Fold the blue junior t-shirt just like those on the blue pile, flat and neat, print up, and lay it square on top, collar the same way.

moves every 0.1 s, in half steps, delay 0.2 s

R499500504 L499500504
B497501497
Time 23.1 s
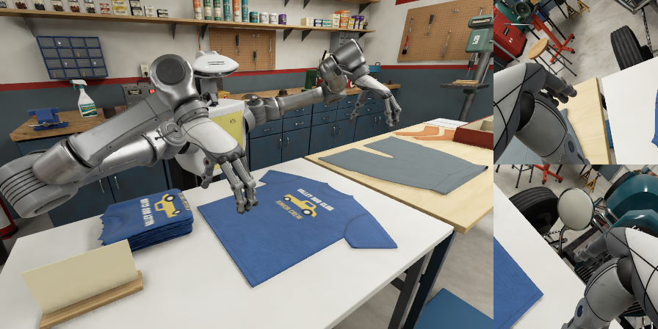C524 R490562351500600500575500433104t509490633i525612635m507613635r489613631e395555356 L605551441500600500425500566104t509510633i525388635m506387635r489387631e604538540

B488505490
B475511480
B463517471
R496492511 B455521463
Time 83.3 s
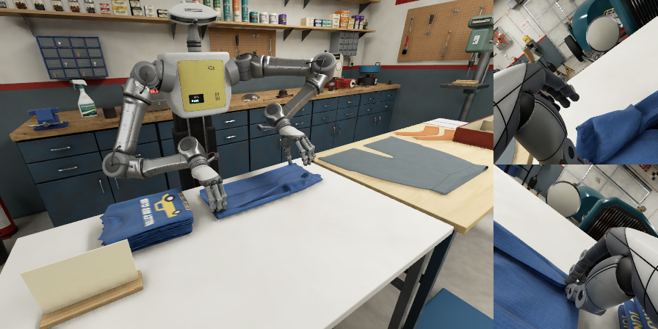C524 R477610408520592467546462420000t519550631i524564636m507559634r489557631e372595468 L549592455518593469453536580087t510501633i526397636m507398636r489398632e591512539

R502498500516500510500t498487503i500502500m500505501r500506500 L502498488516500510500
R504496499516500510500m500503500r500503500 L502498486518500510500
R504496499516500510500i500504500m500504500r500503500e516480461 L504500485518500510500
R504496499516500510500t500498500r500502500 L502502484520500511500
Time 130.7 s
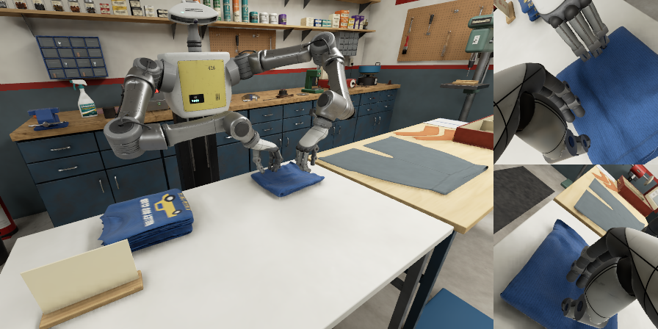C524 R518598454509599505586490550024t516532633i525571635m507572635r489573631e407553425 L557594450517598510585480550026t515470634i525428635m507427635r489426632e584493528

R477504524503498495500 L440508466497500505500m500498500
R477506524503500495500 L443510468
R477508522503500495500 L445510472498500502500
R481510519503500495500 L448512475496500503500
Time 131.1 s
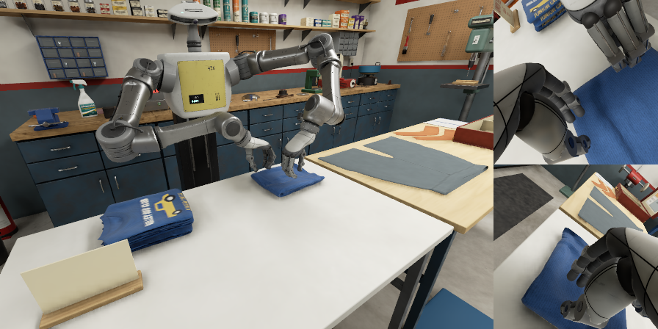C524 R513598459513599507585485550029t515529634i524573635m506573636r488574631e401555426 L543596441514599509585483550027t515471634i525427635m507427635r489426632e579495518

R486512516501500496500 L452516477
R494514511 L463518483498500502500
R497514508 L474518490
R499514506 L485520496
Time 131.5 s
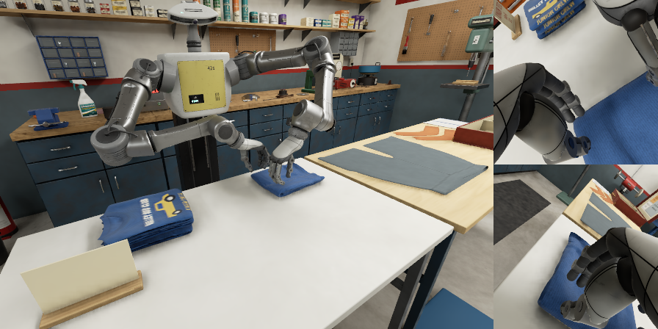C524 R509600462517598509585481549029t515529634i524573635m506573636r488574631e395559428 L531598434513599508585485550028t515471634i525427635m507427635r489426632e574498510

R501512504500500500500 L492518499
R501510504 L498512502
R501506504 L500508502
R501504504
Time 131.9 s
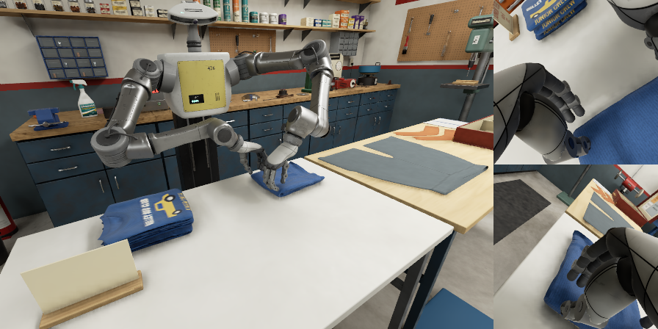C524 R508602463517598509585481549029t515529634i524573635m506573636r488574631e394561429 L527602432512599508586486550028t515471634i525427635m507427635r489426632e572501507

hold
hold
hold
R499510504 L499508504
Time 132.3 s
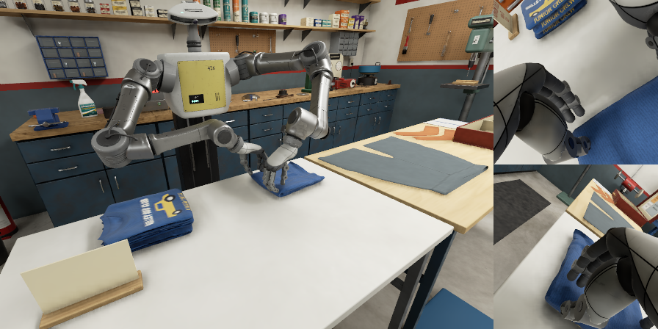C524 R508603463517598509585481549029t515529634i524573635m506573636r488574631e394561429 L527603432512599507585486550028t515471634i525427635m507427635r489426632e572502507

R495518505 L496518503
R495524505 L496524503
R496526503 L498524502
R498524502 L500522502
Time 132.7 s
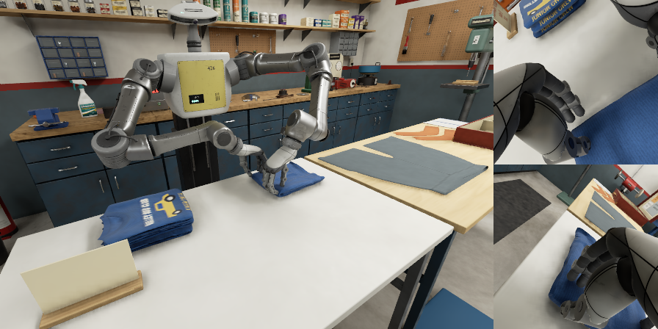C524 R507606463517598509585481549029t515529634i524573635m506573636r488574631e394562429 L526606431512599507586486550028t515471634i525427635m507427635r489426632e571504506

R501520504 L501520504
R503514506 L501516504
R503510506 L503510504
R503508506 L503506506
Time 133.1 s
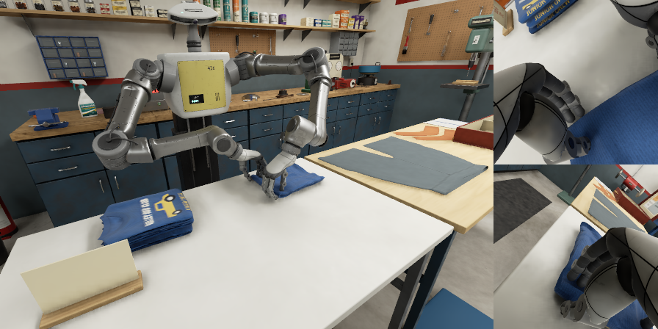C524 R507610463517598509585481549029t515529634i524573635m506573636r488574631e393564431 L526610431512599507585486550029t515472634i525427635m507427635r489426632e571507505

R505508507t500501500i500499500m500498500r500499500 L505506507t500499500m500501500r500502500
R505508507502500500500i500498500 L507504505500500498500t500498500m499500500r500504500
R505508505504500497500t501503500i500499500m500498500 L507504505501500496500t500493499i500503500m500502500r500505500
R503508506503500493500t500502500r500497500 L503504506503500495500t500499500i500502500m500502500r500502500
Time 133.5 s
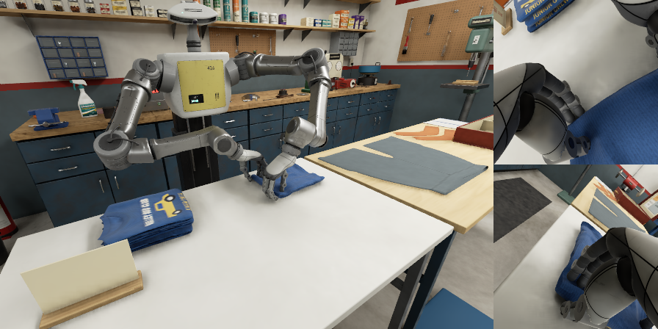C524 R508611463517598509585481549028t515528634i524573635m506572635r488573631e394565431 L526611432512599507585486550027t515471634i525427635m507427635r489427632e571508506

R501508506505500491500t501507498i500497499m500498499r500494500 L503504504505500493500t500498501i500504500m500505500r500502500
R501508506505500491500t501515496i500492498m500496499r500494500 L503504504505500491500t500501500i499500500m500501500r500502500
R501506504505500491500t502524492i499487496m500493497 L503502504505500491500t501489497i499506499m500503499r500503500
R501502504505500491500t502523491i499487496m500493497 L501502504505500491500t502477492i499512496m500506497r500504500
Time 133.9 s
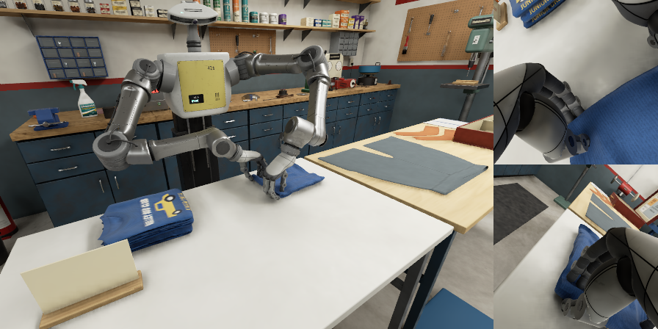C524 R508611463520597511584477549023t516532634i524571635m506570635r489570631e392566432 L527611432516598509585482550023t516468634i525430635m506429635r489431632e569506504

R501502504505500493500t501517493i499490497m500493498r500498500 L501502504505500491500t503473490i499515495m500508497
R499502504505500493500t501515494i499490497m500493498r500498500 L501500504503500492500t502479492
R499500504505500491500t501515494i498489497r500498500 L499502504503500493500t501483493i499511497m500505499
R499500504503500493500t501517493i498488496m499492498r500497500 L498502502503500493500t501483493r500501500
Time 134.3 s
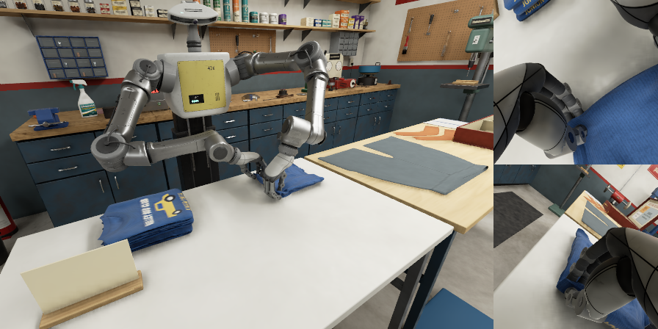C524 R509611464526595515582470548005t518545630i525565634m507567634r489566631e390567433 L527611432522597513583474549006t518457631i524436633m506434633r489435632e565502500

R501502504501500496500t501517493m499492498r500497500 L501502504503500495500t501482492i498513496m500506498r500502500
R501502504502500498500t501518492i499487495m500491497r500497500 L501500504503500495500t501481492m499506498r500503500
R501500504502500498500t501518492m500491497r500497500 Lt501481492i498513495m499507498
R501500504502500498500t501518492i498486495 Lt501480492i499514495
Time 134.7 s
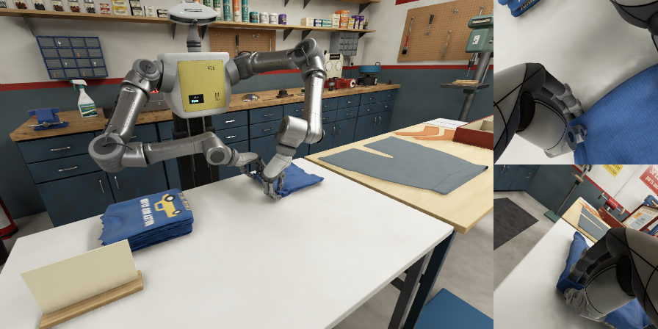C524 R508611463531593518581464547004t518545631i524564634m506566635r489564632e387568434 L527611432527595516582469548004t518456631i524436634m507436634r489437632e562500498

R501502506t501519492 L501502504500500498500t501480491r500501500
Rt501519492i498486495r500498499 Lt502480491m500507498r500501500
Rt501519492 Lt502479491i497515495r500502500
Rt501520492m500491497r500498499 Lt502479491
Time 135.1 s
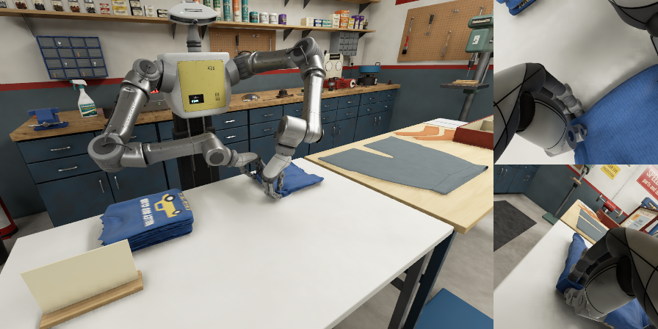C524 R509611463533593519580462546003t518545631i524564634m506565635r489562632e387568434 L527611432528594516581467548003t518456632i525436634m506436634r489439632e561499497

Rt502520491i498485495 Lt502479491m500508497
Rt502520491m500490496r500497500 Lt502478490i498516494r500501500
Rt502521491 Lt502478490m500508497
Rt502521491i499484494 Lt502477490r500501500
Rt502521491m499489496r500497499 Lt502477490
Rt502522490i498484494 Lt502477490m500508497
Rt502522490 Lt502477490r500501500
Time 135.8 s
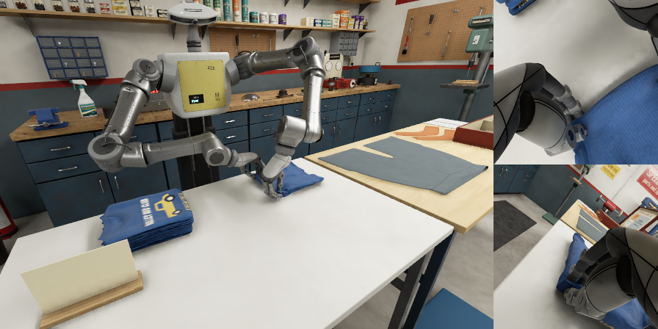C524 R508611463533593519580462546003t518545632i525563635m507565636r488561632e387568434 L527611432528594516581467548003t518456632i524437635m506437635r489441632e561499496

Rt502522490r500497499 Lt502477490i498517494
Rt502522490 Lt502477489m499509496
Rt502522490i498484494 Lt502477489
Rt502522490 L503502504t502476489i498517493r500501500
R501496506t502523490 L503498504t502476489
R503490506t502523489m500489495 L505492505t502476489
R505480507t502523489 L507480507t502476489
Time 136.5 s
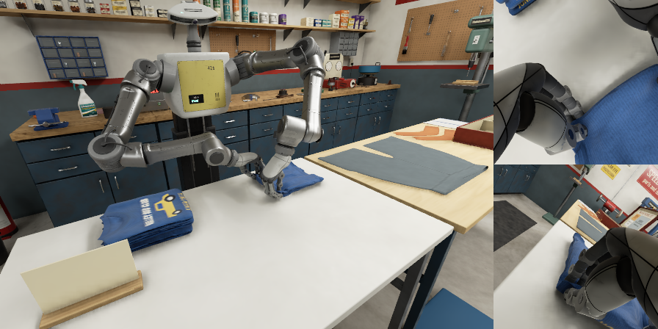C524 R508611464533593519580462546003t518545632i526563635m506564636r488560632e387568434 L527610432528594516581467548003t518456633i524437636m506438635r489443632e561499496

R507468509t502523489r500497499 L507470507t502476489
R508458511498500502500t502523489 L507458507500500502500t502476489
R507450509t502523489 L509448509t502476489
R507442509499498504500t502523489 L509442509498500502500t502476489
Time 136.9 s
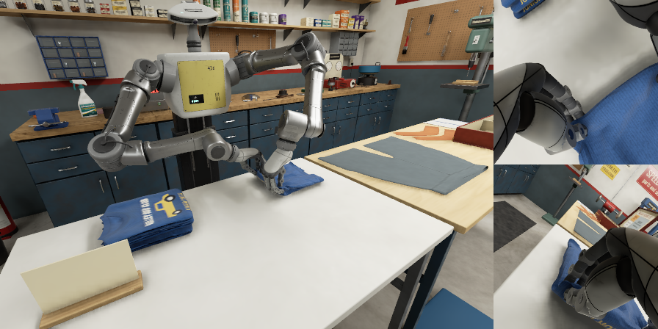C524 R510605464532593519580463546003t518545632i526563635m507564636r488559632e388567433 L528605433528595516582467548002t518456633i524437635m506438635r489443632e562496498

R505438509497498505500t502523489 L507438505t502476489
R503436508497500505500t502523489 L505438505498500502500t502476489
R503436506497500507500t502523489 L501436504499500504500t502476489
R501438506495500509500t502523489 L500436502497500507500t502476489
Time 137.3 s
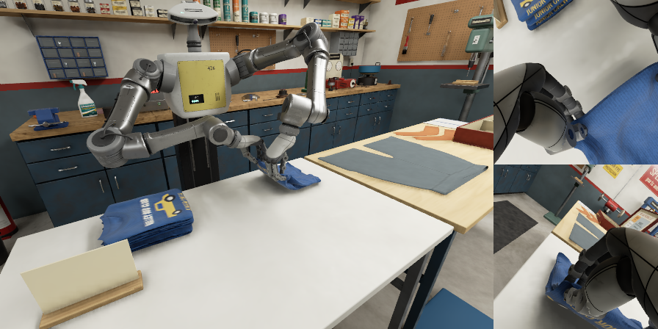C524 R511594465530594517581465547003t518545632i526563635m507564636r488558632e391561429 L529594433527595515582469548002t518456633i524437635m506438635r489443632e564487502

R501438506495500509500t502523489 L503438504497500508500t502476489
R501436504495500509500t502523489 L503438504495500509500t502476489m500509496
R501436506494500511500t502523489m499489495 L503436504495500509500t502476489
R501438506494500511500t502523489 L500436502495500509500t502476489
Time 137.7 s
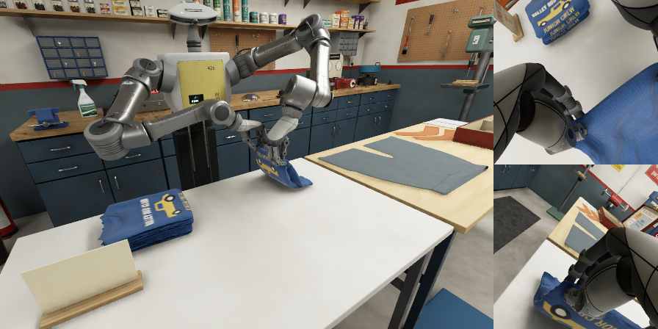C524 R511580465525596514583471548003t518545632i526562635m507564636r488558632e395552424 L529580433523597513583474548002t518455633i524437635m506438635r489443632e567480508

R501438504494500511500t502524489 L498438502495500509500t502476489
R498438502496500511500t502524489 L498440502495500509500t502476489
R496438503496498511500t502524489 L498438500495500509500t502476489
R492438499494498511500t502524489i497484493 L492438499495500509500t502476489
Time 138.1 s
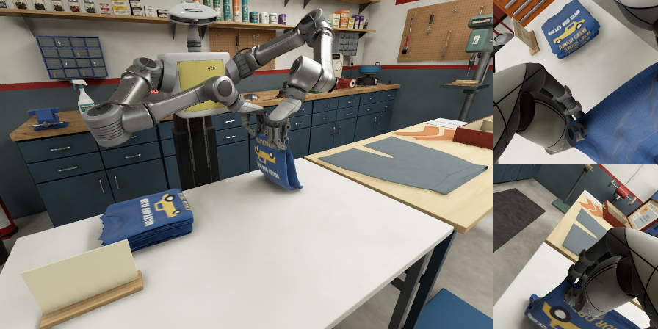C524 R510567465518598510585480549002t518545632i526562635m506564636r488558632e401540419 L529566433516598509585481549002t518455632i524437635m506438635r489443632e570475514

R490438498494500511500t502524489 L490438498495498509500t502476489
R485440496496500511500t502524489i497484494 L485440496495498509500t502476489
R483440494495500509500t502524489 L485442494495500509500t502476489
R483442492495500509500t502524489 L481444493495500509500t502476489
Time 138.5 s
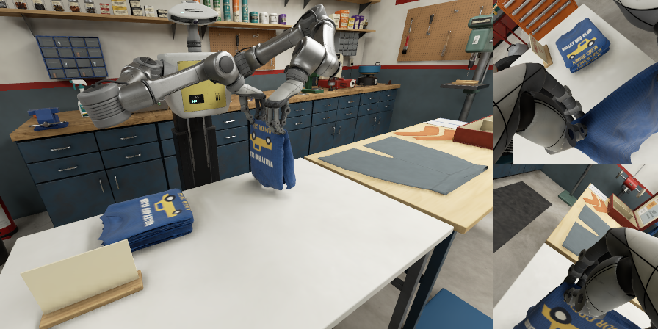C524 R508553464510599506586488550002t518544633i526562635m506564636r488558631e405526416 L527553432510599506586489550002t518455632i524437635m506438635r489443632e572471519

R481446493495500509500t503525489m500489496 L478446491495500507500t502476489
R476450491495500507500t503525489 L476450489497500507500t502477489
R472454488497500505500t503525488m499489495r500498500 L472454488t502477489
R474462488499500504500t503526488m499488495 L474462488499500504500t502477489e470494464
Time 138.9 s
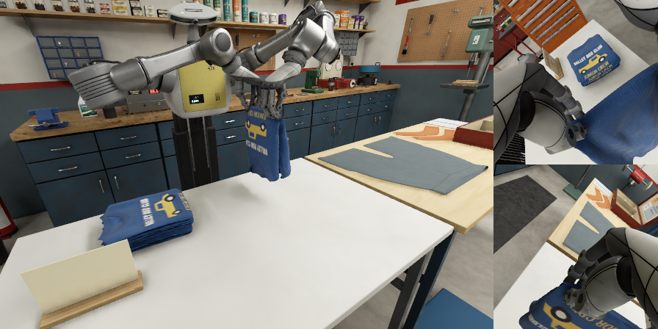C524 R504540461504600503586495551002t518544633i526561635m507563636r488558631e404514415 L523540429504600502586496551002t518455632i524437635m506438635r489443632e571467520

R476470489499500504500t503526488 L476470489497500505500t502476489
R483478494t503526488 L483480492t502476489
R492486497498500502500t503526488i496484494 L490488498t502477489
R496494501t503526488 L496494501t502477489i499518493
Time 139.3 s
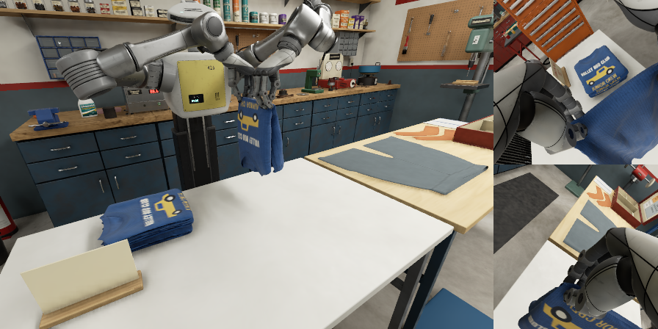C524 R498532458501600501586499551002t517543633i526561635m507563636r488557632e400506415 L517532426501600501586499550002t518455632i524437635m506438635r489443632e568464519

Rt503526488i497484493r500498499 Lt502477489
Rt503527488 Lt502476489
Rt503527488 Lt502476489m500510496r500501500
Rt503527488 Lt502476489
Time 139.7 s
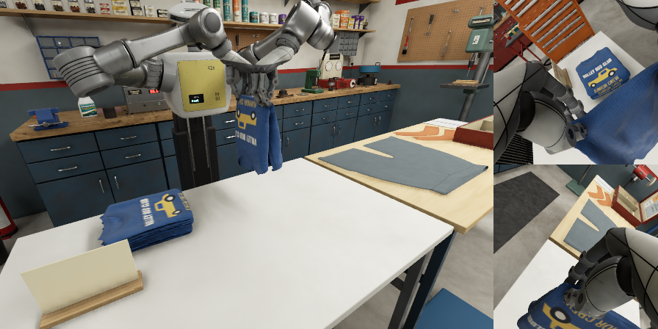C524 R496530457500600500586500551002t517543633i525560635m507562636r488557632e398505415 L515530425500600500586500550001t518455632i526438635m506437635r489443632e567463518

Rt503527488 Lt502476489
Rt503527488 Lt502476489
Rt503527488 L503500506t502475489
Rt503527488 Lt502475489
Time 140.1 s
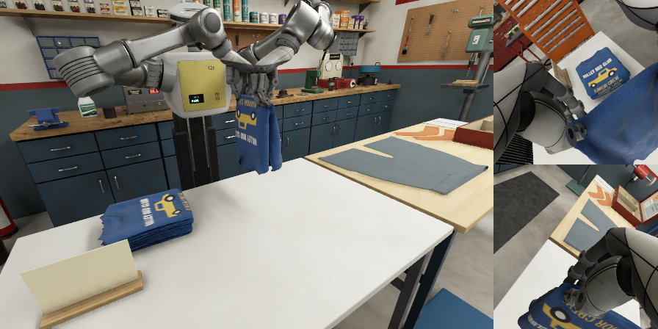C524 R496530457500600500586500551002t517543633i526560635m507563636r488557632e398505415 L515530425500600500586500550001t518455633i527438635m507437636r489444632e567463518

Rt503527487 Lt502475488
Rt503527487 Lt503475488m499511495r500501499
Rt503527487 Lt503475488
Rt503527487 Lt503475488
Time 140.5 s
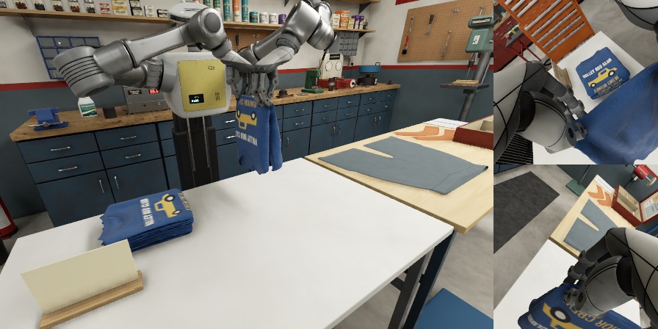C524 R496530457500600500586500551002t517543633i526560635m507563636r488557632e398505415 L515530425500600500586500550001t518455633i527438636m507437636r489444632e567463518

Rt503527487 Lt503475488
Rt503527487 Lt503475488
Rt503527487 Lt503475488
Rt503527487 Lt503475488
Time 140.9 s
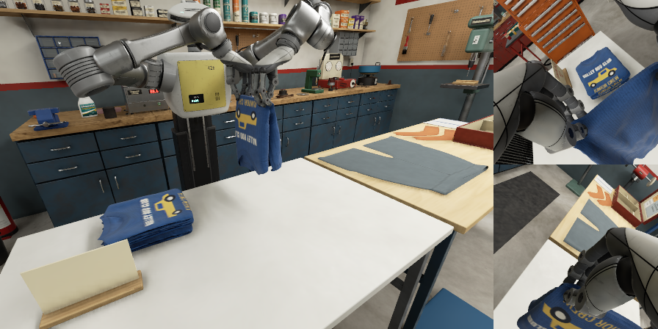C524 R496530457500600500586500551002t517543633i526560635m507563636r488557632e398505415 L515530425500600500586500550001t518455633i527438636m506437636r489445631e567463518

Rt503527487 Lt503475488
Rt503527487 Lt503475488
Rt503527487 Lt503475488
Rt503527487 Lt503475488 B500498500
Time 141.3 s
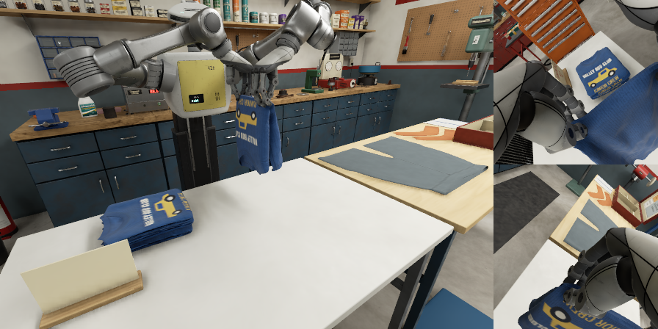C524 R496530457500600500586500551002t517543633i526560635m507563636r488557632e398505415 L515530425500600500586500550001t518455633i527438636m506437636r489445631e567463518

Rt503527487 Lt503475488 B500490500
Rt503527487 Lt503475488 B500477500
Rt503527487 Lt503475488 B500463500
Rt503527487 Lt503475488 B500452500
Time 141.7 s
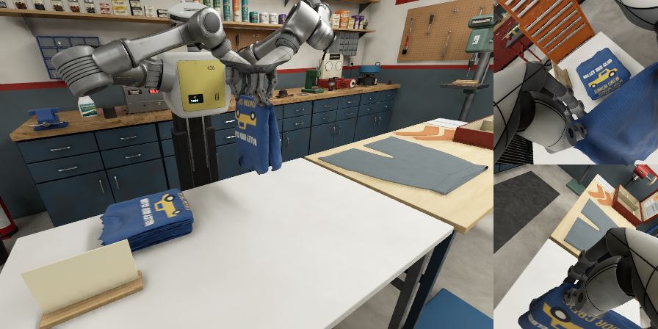C524 R495530456500600500586500551002t517543633i526560635m507563636r488557632e397505414 L515530425500600500586500550001t518455633i527438636m506437636r489445631e565463517

Rt503527487 Lt503475488 B501444501
Rt503527487 Lt503475488 B500440501
Rt503527487 Lt503475488 B500440500
Rt503527487 Lt503475488 B500443500
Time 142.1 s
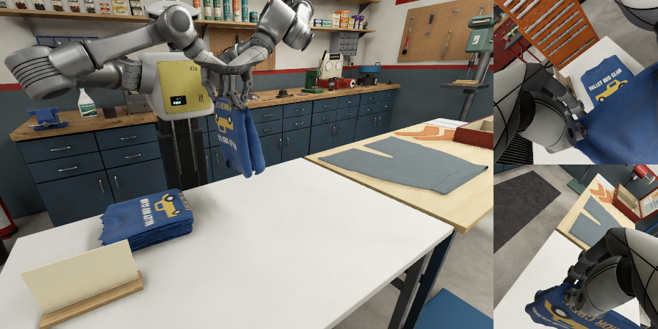C524 R474530444500600500586499551002t517543633i526560635m507563636r488557632e379505404 L493530412500600500586500550001t518455633i527438636m506437636r489445631e548463507

Rt503527487 Lt503475488 B500449499
Rt503527487 Lt503475488 B499458499
Rt503527487 Lt503475488 B499469500
Rt503527487 Lt503475488 B500483500
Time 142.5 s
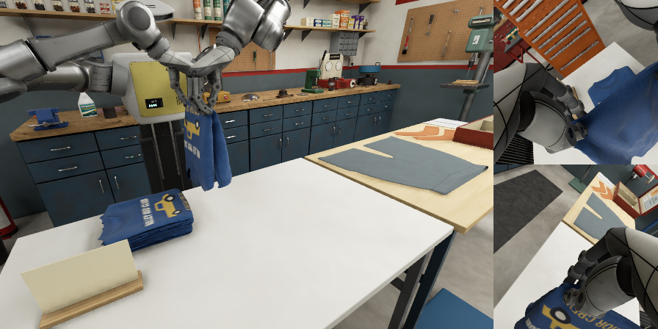C524 R456530433500600500586500551002t517543633i526560635m507563636r488556631e359505391 L476530401500600500586500551001t518455633i527438636m506437636r489445631e528463495

Rt503527487 Lt503475488
Rt503527487 Lt503475488
Rt503527487 Lt503475488
R496498499t503527487 Lt503475488
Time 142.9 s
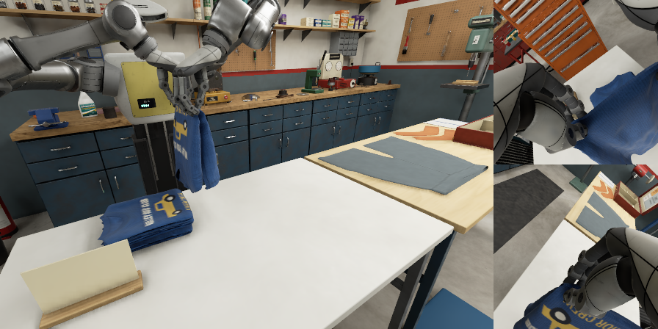C524 R449530430500600500586500551002t517543633i526560635m507563636r488556631e351506387 L469530398500600500586500550001t518455633i527438636m506437636r489445631e519464489

Rt503527487 Lt503475488
Rt503527487 Lt503475488
Rt503527487 Lt503475488
Rt503527487 Lt503475488
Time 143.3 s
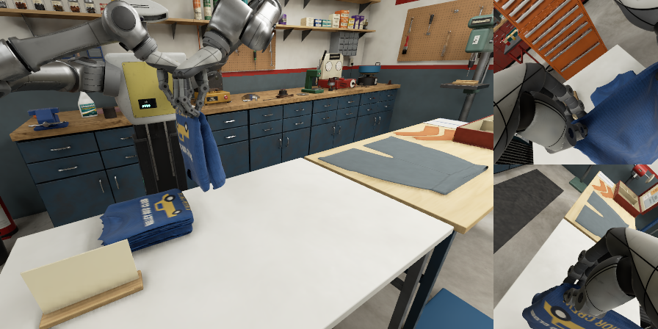C524 R449530429500600500586500550002t517543633i526560635m507563636r488556631e350506387 L468530397500600500586500550001t518455633i527438636m506437636r489445631e518464488

Rt503527487 Lt503475488
Rt503527487 Lt503475488
Rt503527487 Lt503475488
Rt503527487 Lt503475488
